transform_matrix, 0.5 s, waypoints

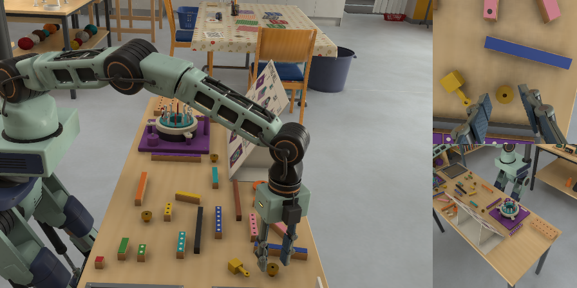R 648 -299 49, 0 0 -100, 93 36 0, 44. Base. Camera 497 -1003 686, 2 89 -46, 100 0 4
matrix: -0.361 0.932 0.000 0.648 0.932 0.361 -0.001 -0.299 -0.001 -0.001 -1.000 0.049; gripper: 0.044
base: 0.000 0.000 0.000

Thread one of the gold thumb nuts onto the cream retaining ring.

matrix: -0.368 0.930 0.002 0.648 0.930 0.368 -0.002 -0.299 -0.003 0.001 -1.000 0.035
